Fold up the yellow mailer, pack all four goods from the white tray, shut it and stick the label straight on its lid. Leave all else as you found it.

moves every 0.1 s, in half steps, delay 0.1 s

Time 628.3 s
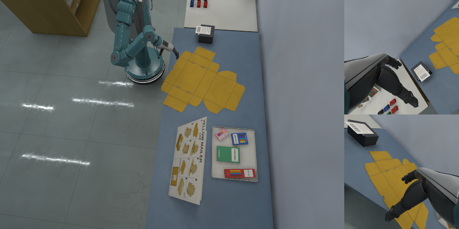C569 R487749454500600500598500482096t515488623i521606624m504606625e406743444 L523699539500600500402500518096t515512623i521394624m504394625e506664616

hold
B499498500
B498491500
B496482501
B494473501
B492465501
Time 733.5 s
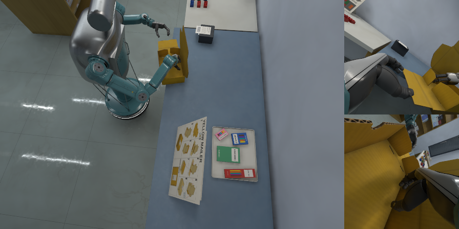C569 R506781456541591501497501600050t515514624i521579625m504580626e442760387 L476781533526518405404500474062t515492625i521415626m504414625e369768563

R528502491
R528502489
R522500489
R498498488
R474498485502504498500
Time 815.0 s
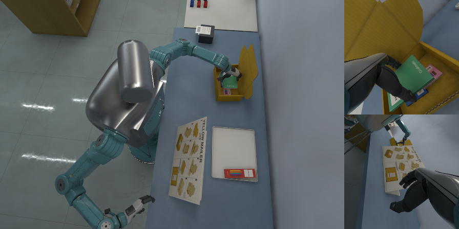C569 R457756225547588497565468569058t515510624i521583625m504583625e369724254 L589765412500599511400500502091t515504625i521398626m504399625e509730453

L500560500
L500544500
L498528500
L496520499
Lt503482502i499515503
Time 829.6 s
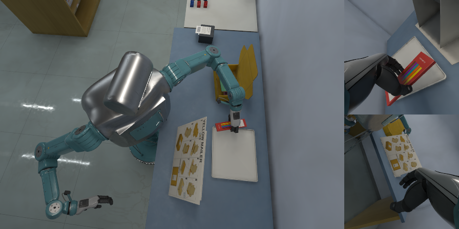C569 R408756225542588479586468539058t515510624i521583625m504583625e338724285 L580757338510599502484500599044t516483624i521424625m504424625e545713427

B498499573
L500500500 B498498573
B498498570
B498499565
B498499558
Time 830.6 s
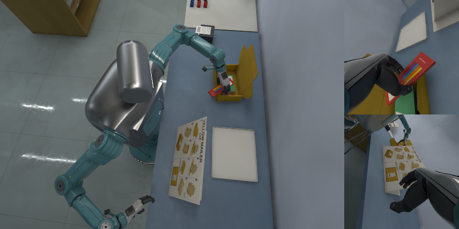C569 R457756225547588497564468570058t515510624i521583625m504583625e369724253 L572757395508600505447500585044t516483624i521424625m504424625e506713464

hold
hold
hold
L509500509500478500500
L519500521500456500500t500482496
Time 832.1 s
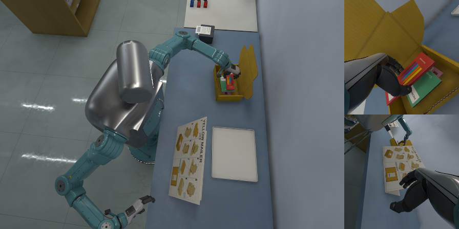C569 R457756225547588497564468569058t515510624i521583625m504583625e369724253 L589757413500600510400500504044t515483624i521424625m504424625e510719459

L500500502
hold
hold
L500522500
L500544500
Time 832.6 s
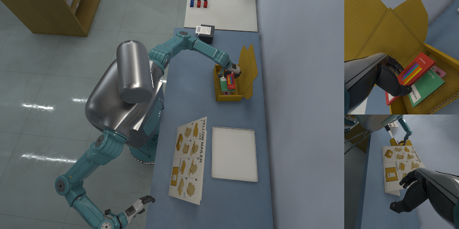C569 R457756225547588497564468569058t515510624i521583625m504583625e369724253 L589757414501599511400500502044t515483624i521424625m504424625e511719458

L500562500
L500566498
L498560498
L498546500
L500534500
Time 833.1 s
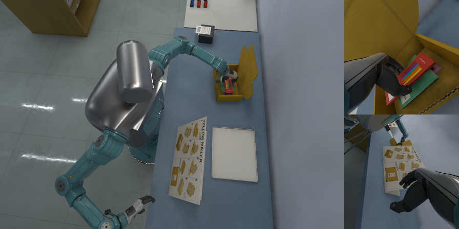C569 R457756225547588497564468569058t515510624i521583625m504583625e369724253 L589773414500599511400500502044t515483624i521424625m504424625e508726456

L500524500
L496522497
L496522499
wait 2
L496512499t502485498i501507499m500504499
L496504499t501495500i500503500m500501500
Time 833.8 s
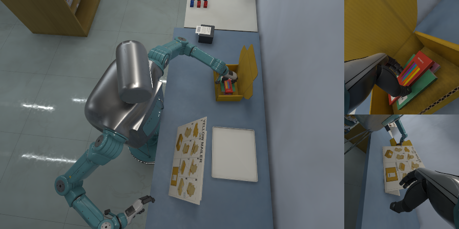C569 R457756225547588497564468569058t515510624i521583625m504583625e369724253 L589774414502599511400502502044t513484624i520425624m504424625e507728455

L496502499t500501500i500499500m500499500
L498498500t500501500m500499500
L498478500t500502500i500498500m500498500
L500452498t500502500i500498500m500498500
L499424494498502500500t500505500i500494500m500494500
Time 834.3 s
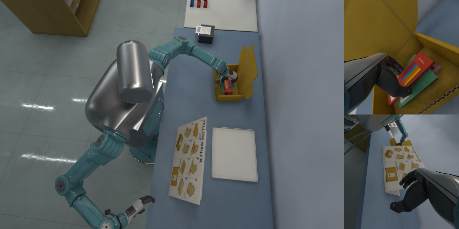C569 R457756225547588497564468569058t515510624i521583625m504583625e369724253 L589771414501599511400500502049t513487624i520423624m504422625e507727456

L496412485496508497500t501507500i500491501m500491500
L493424450493524491500i501492501
L489446413488540486500
L486464395485550481500t501501500
L485474388483552481500
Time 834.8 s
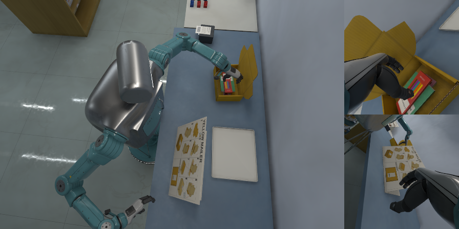C569 R457756225547588497564468569058t515510624i521583625m504583625e369724253 L587752397512599501404511527065t514494624i521413625m504413625e510722457

L483478386483552481500
L483478384483554479500
L485480384481554479500
L487480391481552481500
L490482407484544483500
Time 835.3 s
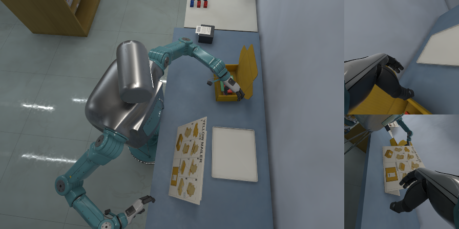C569 R457756225547588497564468569058t515510624i521583625m504583625e369724253 L584746367525594477431533564066t515494624i521413625m504413625e515727451

L493488430488532486500
L496494461493518493500
L498498486
hold
hold
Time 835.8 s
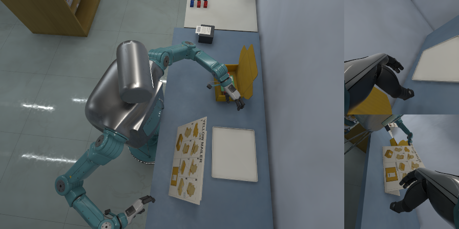C569 R457756225547588497564468569058t515510624i521583625m504583625e369724253 L583744357526591469444541572066t515494624i521413625m504413625e518729447

hold
B499501501
B495506503
B488513506
B482520510
B476525513
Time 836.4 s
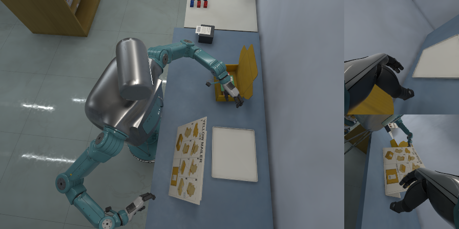C569 R457756231547588498563468571058t515510624i521583625m504583625e369724258 L581744366527591469442541571066t515494624i521413625m504413625e514729455

B471530516
B466536518
B462540521
B458543523
B456546524
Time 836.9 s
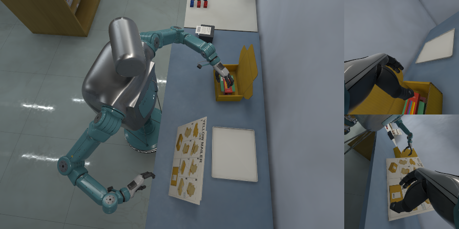C569 R457756260547588502558468575058t515510624i521583625m504583625e366724280 L570744403529591471437541566066t515494624i521413625m504413625e496729487

B454548525
B453549526
B453549526
B453549526
B454547525
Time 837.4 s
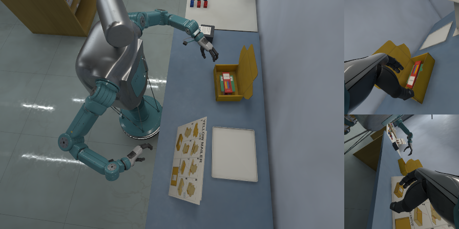C569 R453756298547588506550468580058t515510624i521583625m504583625e361724309 L551744452532591474431541560066t515494624i521413625m504413625e470729528

B457545523
B460542522
B464538520
B468533518
B473528515
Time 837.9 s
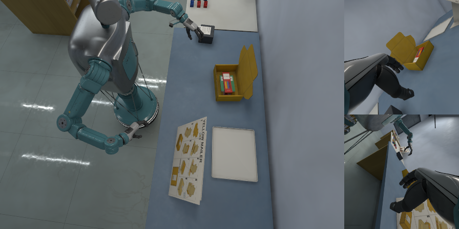C569 R446756329546588510543468584058t515510624i521583625m504583625e354724332 L531744490534591477426541554066t515494624i521413625m504413625e444729559

B479523512
B485517509
B490511505
hold
hold
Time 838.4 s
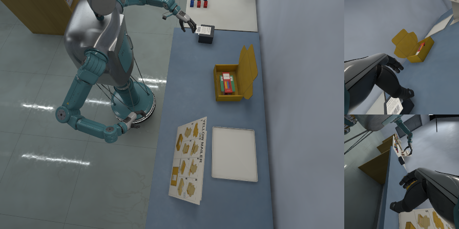C569 R443756340546588511541468586058t515510624i521583625m504583625e351724340 L524744503534591478425541552066t515494624i521413625m504413625e435729570

hold
hold
hold
hold
hold
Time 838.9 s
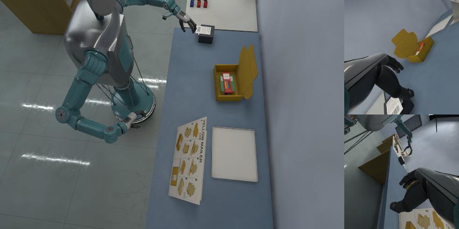C569 R443756339546588511541468585058t515510624i521583625m504583625e351724340 L524744503534591478425541552066t515494624i521413625m504413625e435729570

E498499
E482500
E453501
E424503
E408503
E412503
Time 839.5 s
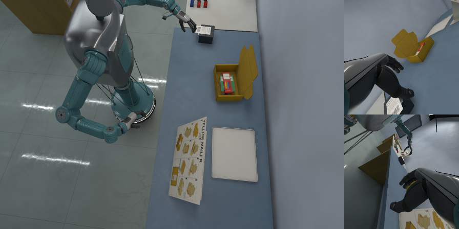C569 R443756339546588511541468585058t515510624i521583625m504583625e351724340 L524744503534591478425541552066t515494624i521413625m504413625e435729570

E437502
hold
hold
hold
hold
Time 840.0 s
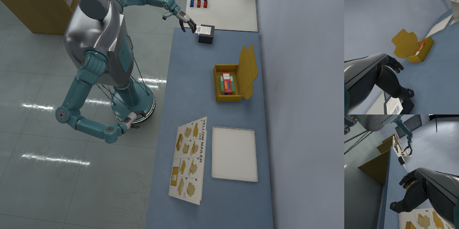C569 R443756339546588511541468585058t515510624i521583625m504583625e351724340 L524744503534591478425541552066t515494624i521413625m504413625e435729570

hold
hold
R526502513500502500500t500502500i500499500m500499500
R555506528502504502500t500508500i500493500m500494500
R583508541504504502500t500513500i500488500m500488500
R602510551504506502500t500512500i500488500m500488500e568492452
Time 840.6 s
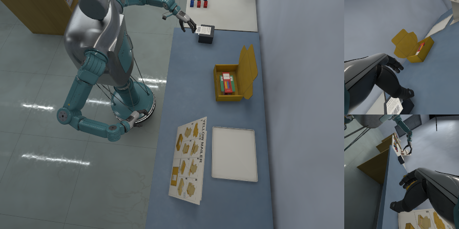C569 R451757343545589512543467584050t515515624i521579625m504580625e357724336 L524744503534591478425541552066t515494624i521413625m504413625e435729570

R610510556502508500500t500510500i500488500m500488500e580484447
R612510558504508500500t500500499i500499500m501500500
R604508555504508500500t500505499i500496499m501499500
R596508549504506500500t500502500i500497500m500497500
R592506545504508500500t500502501
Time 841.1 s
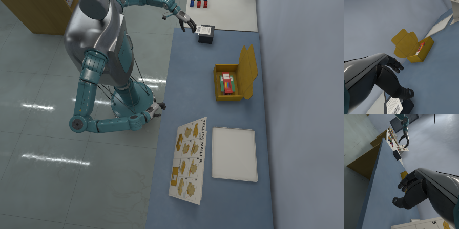C569 R476759357544589512548466581030t515524624i521569625m504570625e375720325 L524744503534591478425541552066t515494624i521413625m504413625e435729570

R591506543504510502500i500501500m500499500e588532505
R592506547504510502500t500505499i500496499m500499499e587556525
R600502555508514502500t500502500i500499500m500499500e593562537
R608500558510520504500t500504499i500497500e600558547
R610496558512524506500t501509498i500495499m500497500e602552555
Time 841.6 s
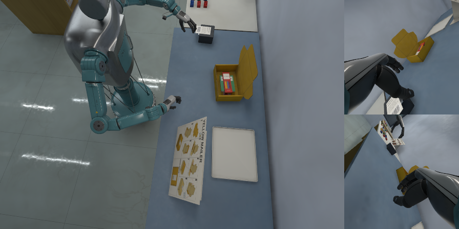C569 R504761370543589512557463574021t515529624i521564625m504566625e405731330 L524744503534591478425541552066t515494624i521413625m504413625e435729570

R610494558514528508500t500499500i500501500m500500501
R608490558516534507500
R606488561516536509500i500504501m500501500
R606488561518538509500
R606486559518540509500
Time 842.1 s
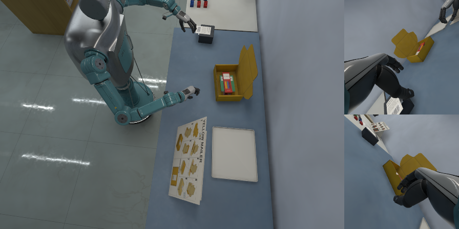C569 R532759386539591513577460550021t515529624i521565625m504565625e431739349 L524744503534591478425541552066t515494624i521413625m504413625e435729570

R604486559518540509500
R606486559520540509500
R606486559520542509500
R600492557518540509500
R578518545512530508500
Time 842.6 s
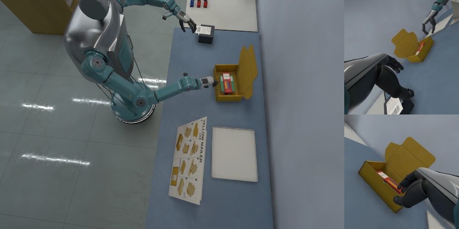C569 R559756400535592516592463512022t515529624i521565625m504565625e453733376 L524744503534591478425541552066t515494624i521413625m504413625e435729570

R551546532508520506500
R525562517504512502500
R508560508
R500558502
R498550500
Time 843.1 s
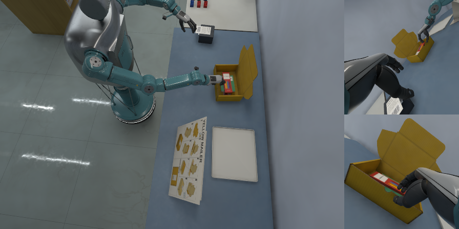C569 R569768406534593516594466498022t515529624i521565625m504565625e459728386 L524744503534591478425541552066t515494624i521413625m504413625e435729570

R498532500
hold
hold
hold
Rt500504500i500495500m500495500
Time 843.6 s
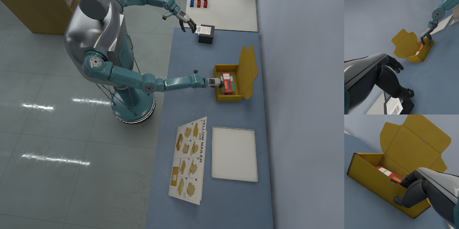C569 R568773406534593516594466498022t515529624i521565625m504565625e459728387 L524744503534591478425541552066t515494624i521413625m504413625e435729570

hold
Ri500495500m500495500
Rt500503500i500494500m500495500
Rt500503500i500495500m500495500
Ri500494500m500495500
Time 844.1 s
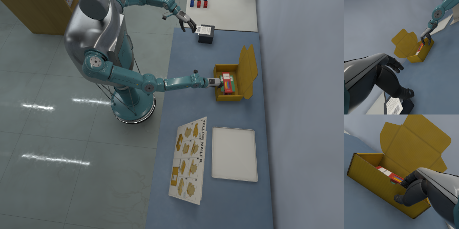C569 R568773406534593516594466498010t515533624i521558626m504558625e459728387 L524744503534591478425541552066t515494624i521413625m504413625e435729570

Rt500503501i500494500m500495500
Rt500503501i500495500m500495500
Rt500504500m500496500
Rt500504500i500498499
Rt500507498i499492497m500499499
Rt501513496i499489496m500497498
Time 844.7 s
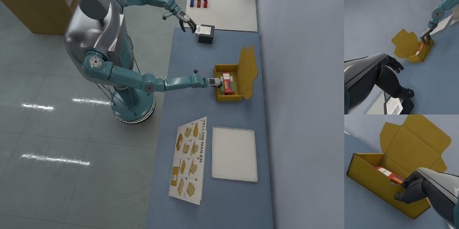C569 R568773406534593516594466498000t516537625i521552626m504552625e459728387 L524744503534591478425541552066t515494624i521413625m504413625e435729570

Rt501517493i499487495m501495497
hold
hold
Rt501515494
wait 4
R488500506
R464500513500500502500
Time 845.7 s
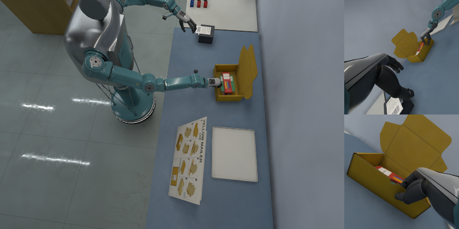C569 R568773407534593516594466498000t516538624i522551626m505551625e458729387 L524744503534591478425541552066t515494624i521413625m504413625e435729570

R443500518500502502500
R431500520500504502500
R429498520e443554472
R429498522502502502500e453538460
R429498522502502502500e458528455
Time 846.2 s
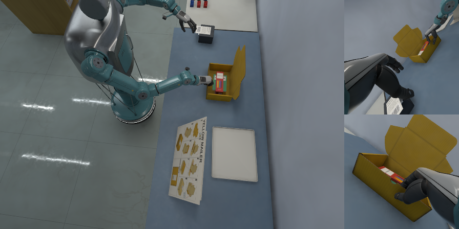C569 R550773411532593516595468495000t516538624i522551626m505550624e444744380 L524744503534591478425541552066t515494624i521413625m504413625e435729570

R429500524500502504500e463522461
R429500524500502504500t501516494m499498499e461522475
R429500524500502504500e458526487
R429498522
R431500522500502504500
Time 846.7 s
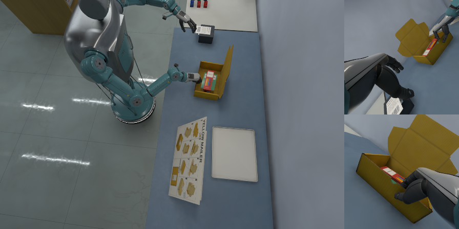C569 R531773417530594515595471492000t517538624i522552626m504550624e433751374 L524744503534591478425541552066t515494624i521413625m504413625e435729570

R431500522
R429498524500502504500
R429498522
R431498522500502502500
R431500522500502504500
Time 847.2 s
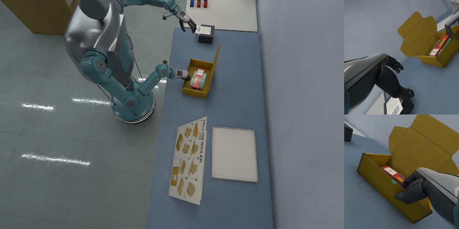C569 R513773423528595515596473490000t517538624i522552626m504550624e421757375 L524744503534591478425541552066t515494624i521413625m504413625e435729570

R429500524500504504500
R431500522e462514505
R437500520500502504500e466510503
R454500514
R478498507
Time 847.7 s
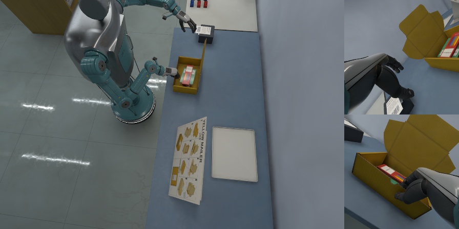C569 R497773428526595514596476488000t516538624i522551626m504550625e412761377 L524744503534591478425541552066t515494624i521413625m504413625e435729570

hold
R502500500
hold
hold
Rt500512496i498491496m501498499 L498492490508520494500t500496500i500502500m500503500
Rt500504499i499497499m500499500 L497484478516540489500m500501500
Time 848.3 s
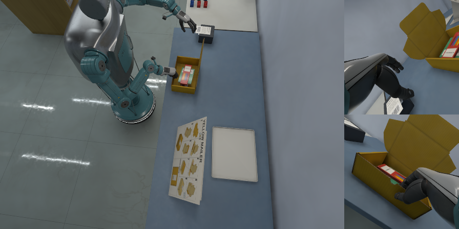C569 R495773429526596514596476488000t516538624i522551626m504550625e410761377 L524744503534591478426541553065t515494624i521413625m504413625e436728570

Rt500499500i500501500m500501500 L497480474522550487500t501490500i500505500m500503500
R500496500t500499500i501501500 L495482474522552487500t500499500i500501500m500501500
R500474500t500499500i501502500m500502500 L495480474522554485500t500493500i500504500m500503500
R500450500t500498500i500502500m500503500 L495480472522554485500t500503500i501500500m500501500
R500436496496492498500t500495500i500507500m500508500 L495480472522554485500i501500500
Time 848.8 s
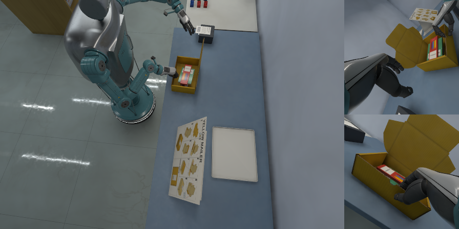C569 R495769429526596514596476488003t516535625i522553626m504552625e413761378 L523739496536591479464534587054t515486624i521418626m504416625e446722569

R502434490492482498500t500488499i500514500m500513500 L497480472522554487500t500504500i500499500
R503444480486468496500t500485500i500517500m500515501 L497480472522554487500
R507456474482454495500t500483500i499518500m500516501 L495480472522552485500
R507466470480446493500t499483500i499518499m500518500e529460413 L495480472522552485500
R507468468480446491500t499489500m500514500 L495480472522552485500
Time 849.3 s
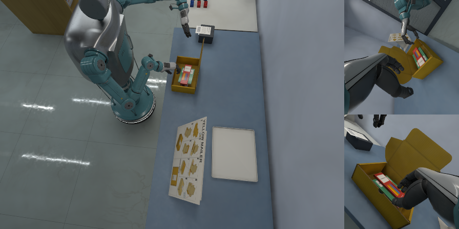C569 R496756425526596511596473511035t516520625i522571626m504569625e420756370 L522734489537591479509519598057t515489624i521417625m504417625e456720562

R507470468478446493500t500496500i500507500 L497480472522552487500
R507470470478446493500i500502500 L497482474522552487500
R505472470480446493500 L495480472522554485500
R505472468480446493500 L497480472524554485500
R507470468480444493500 L505482468524552485500
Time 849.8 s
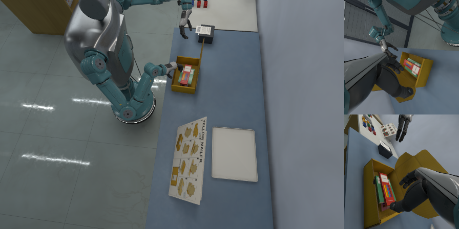C569 R498747416530595505572474565058t515510625i521583625m504583625e427740347 L521729481539589478559494580058t515489624i521417625m504417625e472713547

R507470468480444493500 L517484463522550487500
R507470468478446493500 L539488455518542489500
R505472470478446493500 L558492448514532492500
R505472470478446493500 L570500450508518494500
R507472470480446493500 L575506455504506496500
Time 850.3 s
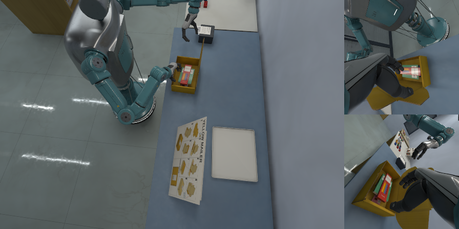C569 R500739407535594502529487595058t515511625i521583625m504583625e433726338 L530726470539589478583476550058t515489624i521417625m504416625e483702526

R507470468478446493500 L569508462
R505470468478444493500 L559508468
R505470470478444493500 L535504483
R509472470478446493500 L514502496500498498500
R515472469478446493500
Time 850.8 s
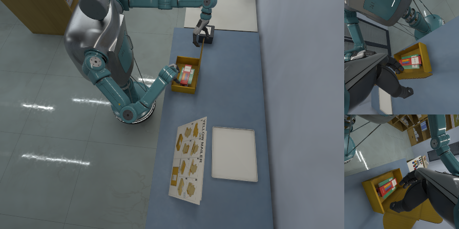C569 R502731399541591503479506598058t515511625i521583625m504583625e441716339 L544727462539589478584475548058t515489624i521417625m504416625e485692509

R527474471478448493500
R551480476480454493500
R574486486484464495500
R586496499490480496500
R586504507
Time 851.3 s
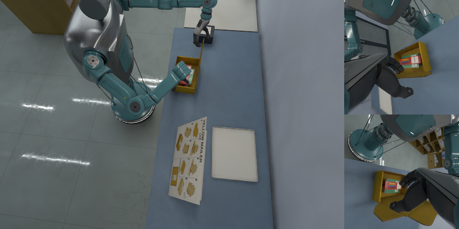C569 R515726393544590506443523579058t515511625i521583625m504583625e455706350 L544727462540589478584475549058t515489624i521417625m504416625e485693510

R578508507498500498500
R566508506
R540506505
hold
hold
